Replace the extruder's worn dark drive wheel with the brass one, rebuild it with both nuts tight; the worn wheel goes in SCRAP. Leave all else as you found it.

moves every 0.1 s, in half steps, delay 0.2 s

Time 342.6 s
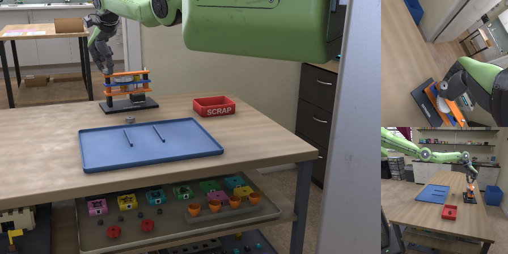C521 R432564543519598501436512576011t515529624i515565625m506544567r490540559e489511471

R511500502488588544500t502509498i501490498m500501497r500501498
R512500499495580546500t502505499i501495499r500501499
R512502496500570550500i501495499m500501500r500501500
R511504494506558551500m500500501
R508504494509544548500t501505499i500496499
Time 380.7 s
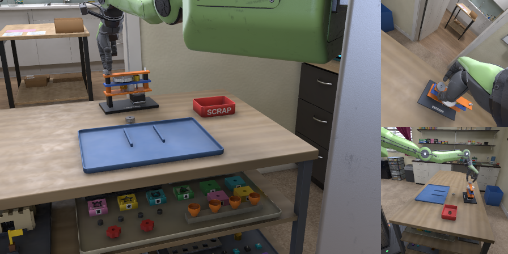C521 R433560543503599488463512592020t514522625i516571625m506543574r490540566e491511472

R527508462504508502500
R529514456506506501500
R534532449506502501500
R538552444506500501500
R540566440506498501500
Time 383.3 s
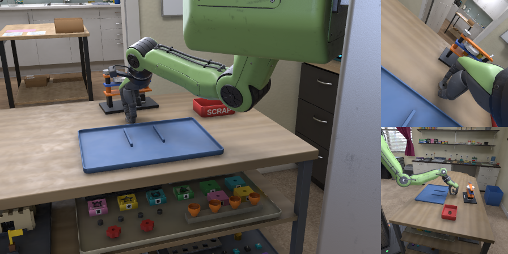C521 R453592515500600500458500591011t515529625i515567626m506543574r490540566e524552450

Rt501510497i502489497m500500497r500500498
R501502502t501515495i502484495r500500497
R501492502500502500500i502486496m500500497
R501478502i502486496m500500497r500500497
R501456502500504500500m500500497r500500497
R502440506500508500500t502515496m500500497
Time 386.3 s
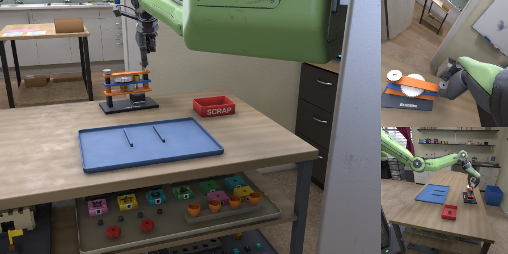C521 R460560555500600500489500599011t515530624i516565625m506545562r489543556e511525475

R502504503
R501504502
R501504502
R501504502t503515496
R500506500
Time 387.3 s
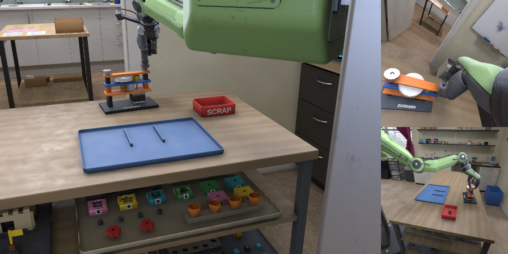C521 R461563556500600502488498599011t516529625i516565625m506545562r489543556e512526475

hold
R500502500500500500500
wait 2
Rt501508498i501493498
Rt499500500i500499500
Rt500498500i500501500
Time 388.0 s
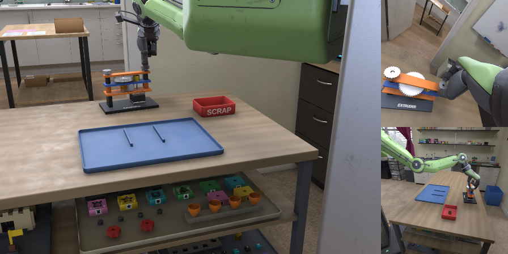C521 R461563555500600502488498599013t516528625i516566626m506545562r489543556e512526475

Rt500497500i500503500
Rt500497500i500504500
Rt500494500i500506500m500499503r500499502
Rt500496500i500503500m500499506r501498506
Rr501498508
Ri499500500m500500506
Rt499500500m500500506r500500504
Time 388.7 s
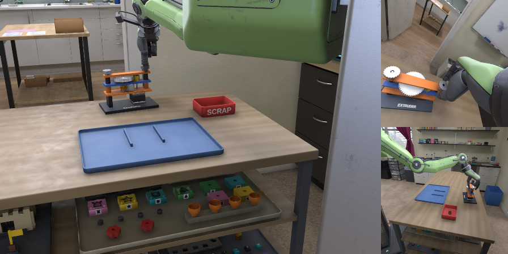C521 R461564556500600502488498599021t516522625i516571625m506544567r490541559e512526474

R497500502494488489500m500499505r500500503
R491498504484468472500m500500502
R490498500486446461500m500500502
R490500493504426455500m500500501
R494502489522414456500t500507500i500494500
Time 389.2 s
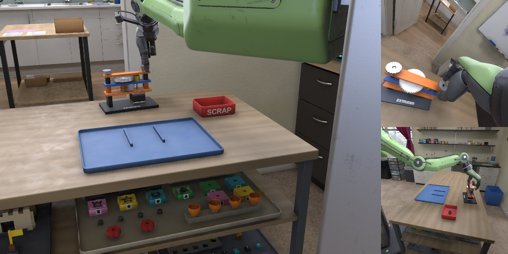C521 R460563556514599496472508596021t515522625i515571626m506543573r490540566e505518477

R497502490533412458500
R499504488540420460500t500507500i500494500
R499506486543430468500t500503499i500497499
R499506488535450476500t500507498i501492498m500500499r500500499
R501504494517476490500t501512496i502486496m500500497r500500497
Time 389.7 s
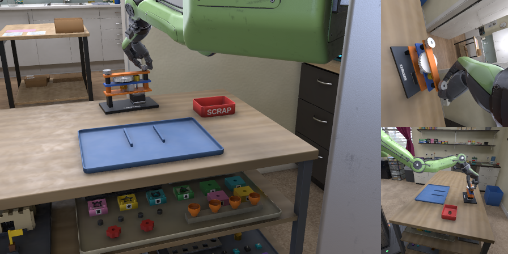C521 R460563555539584537420512558013t515528625i515567626m506543574r490541566e510529472

R498500501497504502500t501513496i502485496
R498496507478530511500t501513496i503484495m500500497r500500497
R499496508466548521500m500500497r500500497
R500496510463560528500i502486496m500500497
R503494510465570534500t501514496m500500497r500500497
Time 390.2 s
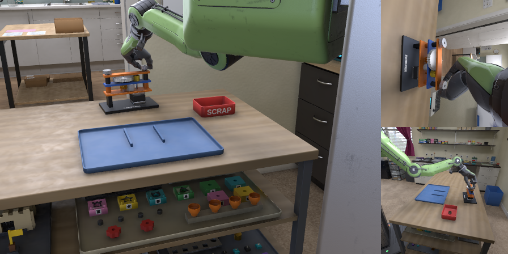C521 R460564555538578549413512548010t515530624i515565625m507543571r490541563e513533470

R504494509469576538500
R506496508476582541500m500500497r500501497
R509496506482586543500
R511498504490588543500t502515496m500500497r500501498
R511498502495588544500
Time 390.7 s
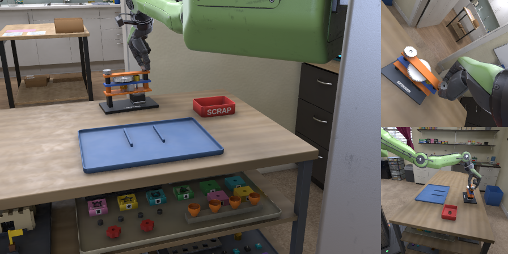C521 R460564556519598495465511593010t514529624i515565625m507544566r490541558e504517477

R510498500502584543500m500501498r500501499
R510500497510576543500
R511502494515564544500
R510502493520552543500
R508502494516536535500t501508498i501494498
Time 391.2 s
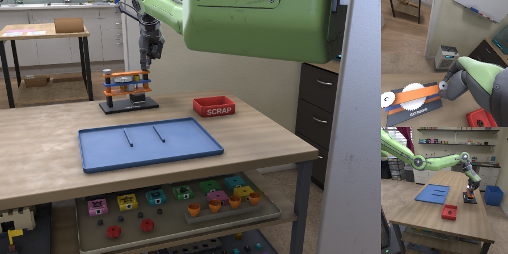C521 R461563556473596499535511593011t514528624i515564625m507545563r490543556e513527475

R503500498509518518500t499500500i500500501
R498500501498494494500t500499500i500502500
R492498506483468468500t500498500i500503500
R489498508478444451500t500497500i500504500
R488496507483426448500t500496500i500504500m500499503r500499502
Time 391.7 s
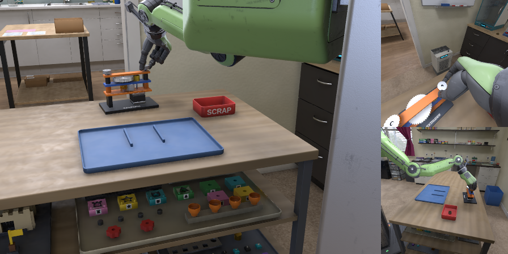C521 R461564555461591510548511587014t514526625i515566625m507545563r490543556e515529474

R490498503490414450500i500503500m500500506r500499505
R490498500498404451500t501498500i500502500m500500506r500499505
R491498494508400451500m499500506r500499506
R491500492517400452500i500501500m499499505r500499505
R493504490525406454500t500507500i500496500m500500505r500499504
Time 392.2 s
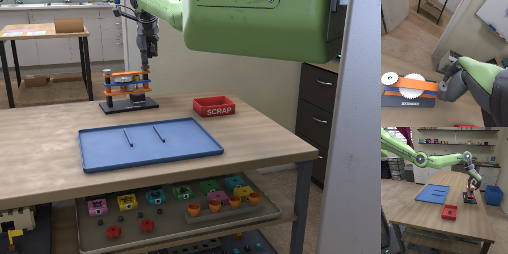C521 R460563556506599489487512599020t514522625i515570625m507544568r490541561e505517477

R494504489533412458500t500506500m500500503
R498506487538420461500t500506500
R500506487542430466500t500504500i500495500
R500504490535448476500t500503499i500497499
R501502494519474488500t501508498i501492498m500500498r500500498
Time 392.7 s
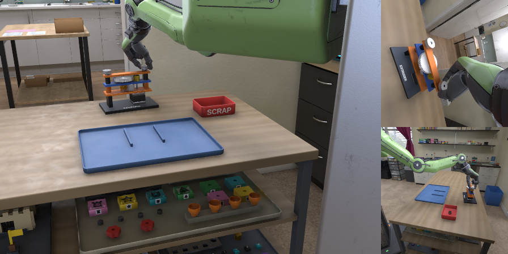C521 R460564555539582542417512554013t515528625i515568625m506543574r490540566e513532470

Rt501512496i502487496m500500497r500500497
Rt501513496i502486496m500500497
R499500498500500500500t500513496i502486496m500500497r500500497
Rm500500497r500500497
Rm500500497
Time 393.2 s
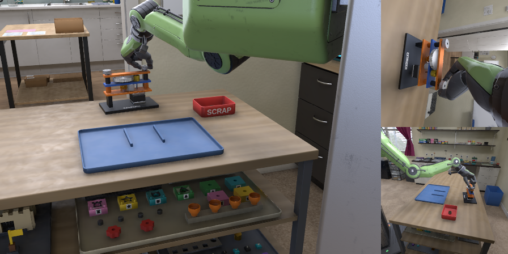C521 R460564555536572559409513540010t516530624i515566625m506544572r490540563e516536468

R498498501491512504500m500500497r500500497
R499496506477530512500
R499496508467548522500m500500497r500501497
R500496510463560528500
R503496510465570534500m500500497
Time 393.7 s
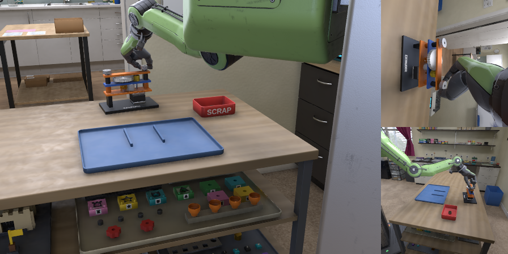C521 R460564555539581545415512552010t515530624i515566625m506544567r490540559e511530471

R506496511469576538500m500501498r500501499
R507496510476582541500
R508496507482586543500
R511498504490588543500t503514496i502488497m500501499r499501499
R511498502495588544500
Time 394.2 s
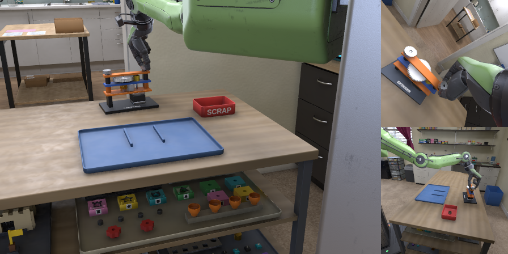C521 R460564556519598495465511593011t514529624i515565625m506545564r490542557e504517477

R510500500502584543500
R510500497510576543500
R511502494515564544500
R508502494518552544500
R506502495516536535500t501508498i500494498
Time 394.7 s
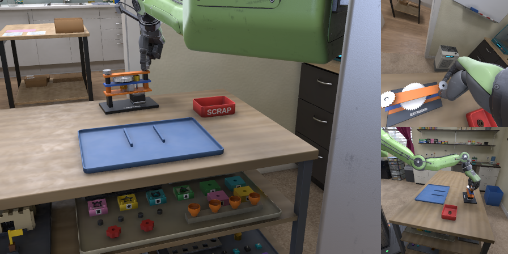C521 R461563555477597496530511595011t514529624i516565625m506545563r489543556e510524476

R505500496510518520500t499500500i500501500
R498500501498494494500t500499500i500502500
R493498508485468466500t500498500i500503500
R489496508478444451500t500497499i500504500
R488498507482424446500i500502500
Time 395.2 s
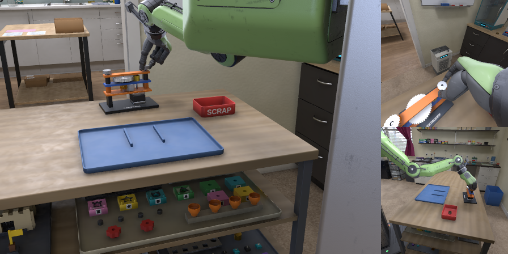C521 R461564555460591510548511587015t514526625i516566625m506545563r489543556e515529474

R490498503492412449500t500498500
R492498499498406451500t501498500i500501500m500499505r500498504
R491498494507402452500m500499506r500499505
R490500493517402452500i499502500m500500506r501499505
R493504490525404454500t500504500i499497500m500499508r501499507
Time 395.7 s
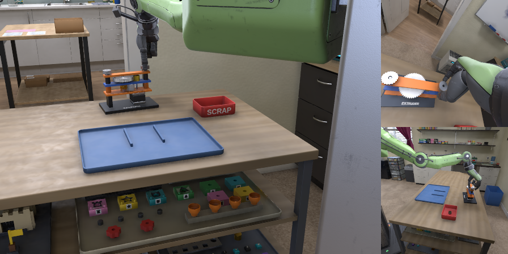C521 R460564556506599489487511599019t514523624i516569625m506545564r489542557e505517477

R496504488534410455500
R498504487538420461500
R500506487542430469500t500503500i500496500
R500506490536450478500t500503500i500501500
R501504494519476488500
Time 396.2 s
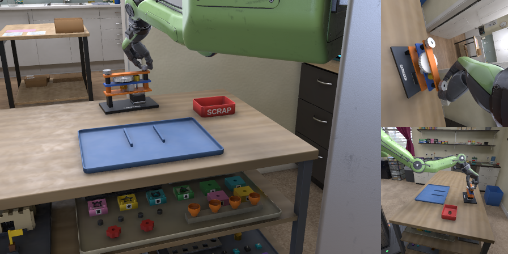C521 R460563555539585536420512559015t515526624i515568625m506543574r490540566e510529472

R500500500497504500500t500499500i500498500
R498496507478528511500t500504499i501492499m500500498r500500499
R497496510467548522500t501509498i502486497m500500497r500500497
R500496510463562528500t501512497i502485496m500500497
R503494510465570534500i502488497m500500497r500500497
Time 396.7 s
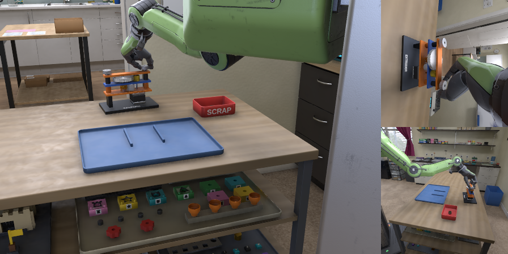C521 R460564555538578549413512548012t515528624i515568625m506543574r490540566e513533470

R504496509470576537500t502514496i502487496m500500497r500500497
R508496507476582541500m500500497
R509496506481586542500m500500497r500500497
R511498504490588543500m500500497r500500497
R510498500497588542500
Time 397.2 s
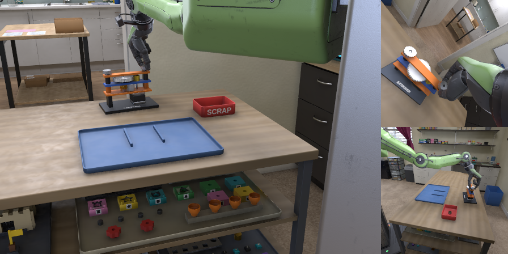C521 R460564556519598495465511593011t515529624i516565625m507543569r490540561e504517477

R509498498502582543500t502513497i501488497m500500497r500501498
R509500496510576543500t503511497i501490497m500500497
R508500494515566544500t504513496i501489497r500501499
R508502494520552543500t504514496m500501498r499501499
R506502495516534535500t502507499i501494499m500501500
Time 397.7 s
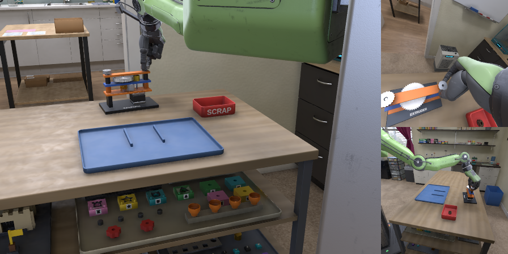C521 R461564555477597496531511595011t514528624i516565625m507544565r490541557e511524476

R503500498510516520500t499500500i500501500m500500501r500499500
R497498502498494494500t499499500i500502500r501499501
R490498507483468468500t500498500i500503500
R489498508478444451500t500497500i500504500
R489498506483426448500
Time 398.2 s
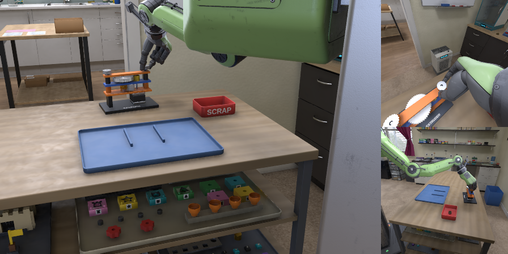C521 R462563555458590513550511586013t513527624i515565625m507544564r490541557e518532472

R490498503490414450500t500497500m500500501
R490498500498406451500t501498500i500502500m500499505r500499504
R492498496507400450500m500500506r500499506
R491502492516402451500m500500506
R492502489525406454500t501505500i500497500m499501506r499500505
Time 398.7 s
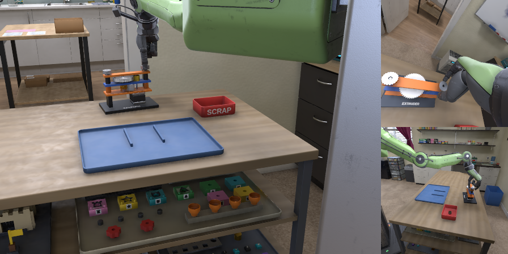C521 R460563556506599489488511599019t514523624i515569625m507543566r491541558e505517477

R494504489535410456500
R499506488538420461500
R500506487542430466500t500504500i499497500m500500501r500500501
R500504490535450476500i499497500
R501502494519474488500t500502499i500497499
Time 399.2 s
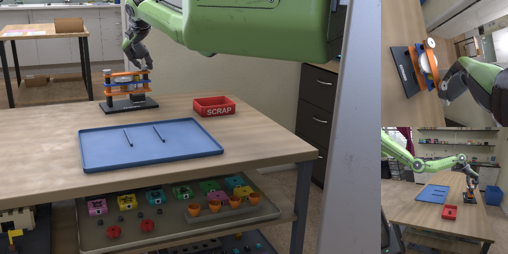C521 R460564555539585536420511559014t515527624i516568625m506544574r490540566e510529472

Rt501507498i502492498m500500497r500500497
Rt501510497i502489497
R499500498500500500500m500500497r500500497
Rt500511497i501489497m500500497r500500497
Rt501512497i502487497m500500497
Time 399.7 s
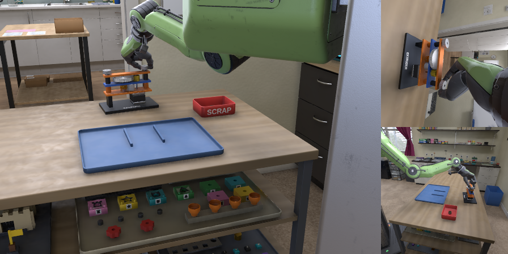C521 R460564555536572559409512540011t515530624i515567625m506544572r490540563e516536468

R499498498491512504500m500500497r500500497
R498496504477530512500m500500497r500501497
R498496507467548522500m500500497
R499496508463560528500m500500497r500501497
R502496509465570534500
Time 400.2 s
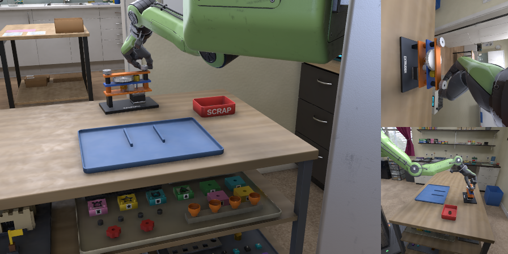C521 R460564555539581545415512552010t515530624i516566625m506544567r490541559e513533470

R504496509469576538500m500501497r500501498
R507496510476582541500
R508498507481586542500t503509498i500493498r500502499
R511498504490588543500t503505499i500497499r500501500
R511498502497588542500m500500501r500500501
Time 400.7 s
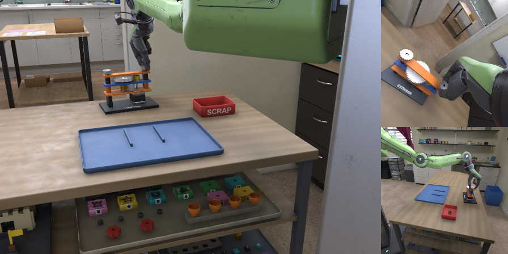C521 R460564555515599493472511595011t514529624i516566625m506545563r490542556e504517477

R510500500502582543500
R510502497508576544500t502507498i500495499
R511502494515566544500t502509498i500494499
R510502493520552543500t503511497i501493498r500501499
R508502494516536535500t501505499i500497499
